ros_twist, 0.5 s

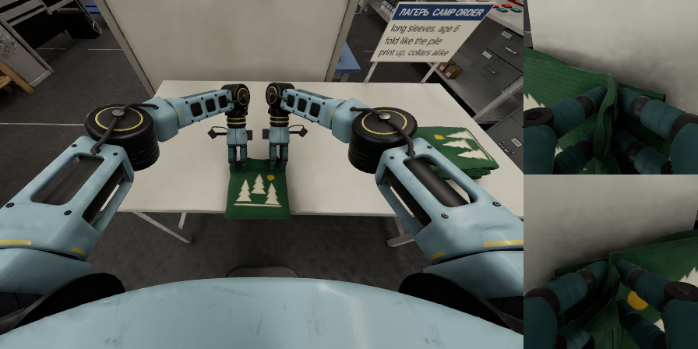R 478 -55 35, -54 0 -84, -84 -4 54, 0, tips 19 -6 132, 19 9 133, -19 8 134, -19 -8 133. L 472 79 34, -55 0 -84, 84 3 -55, 0, tips 18 9 130, 19 -7 130, -19 -9 131, -19 7 129. Base. Head 0 57. Camera 124 0 529, 54 0 -84, 0 -100 0

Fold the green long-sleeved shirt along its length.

right_twist: {linear: {x: 0.002, y: 0.001, z: 0.003}, angular: {x: 0.00, y: -0.02, z: 0.00}}
right_gripper: {position: 0.013}
right_thumb: {thumb_x: 0.000, thumb_y: -0.072, thumb_z: 0.032}
right_index: {index_x: 0.000, index_y: 0.091, index_z: 0.055}
right_middle: {middle_x: 0.000, middle_y: 0.098, middle_z: 0.057}
right_ring: {ring_x: 0.000, ring_y: -0.098, ring_z: 0.057}
left_twist: {linear: {x: 0.002, y: 0.001, z: 0.003}, angular: {x: 0.00, y: -0.02, z: 0.00}}
left_gripper: {position: 0.009}
left_thumb: {thumb_x: 0.000, thumb_y: 0.057, thumb_z: 0.027}
left_index: {index_x: 0.000, index_y: -0.081, index_z: 0.048}
left_middle: {middle_x: 0.000, middle_y: -0.080, middle_z: 0.047}
left_ring: {ring_x: 0.000, ring_y: 0.080, ring_z: 0.048}
cmd_vel: {linear: {x: 0.000, y: 0.000}, angular: {z: 0.000}}
head: {pan: 0.00, tilt: 0.00}
